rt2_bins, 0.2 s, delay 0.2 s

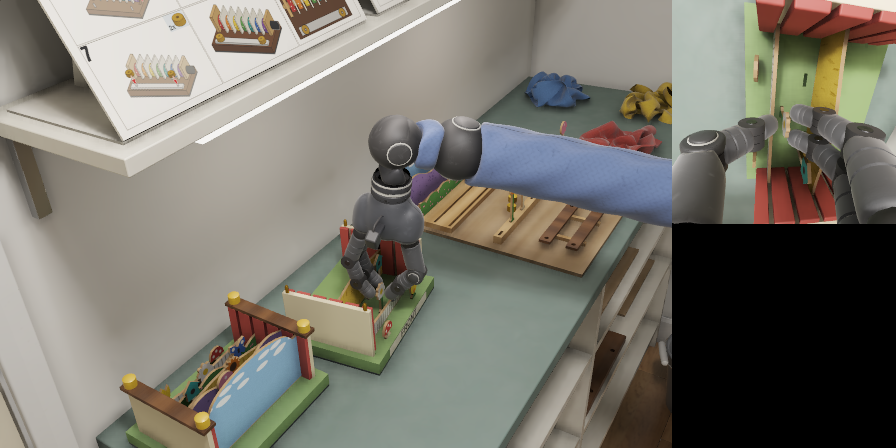R 835 -601 896, 10 -8 -99, 80 -59 12, 11, tips 0 -18 176, 15 16 177, -15 15 177. Base. Camera 1037 319 1595, -12 -84 -52, -98 19 -7

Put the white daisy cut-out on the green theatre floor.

0 127 129 128 128 128 128 228 128 128 128 128 129 129 128 129 128 128 128 128
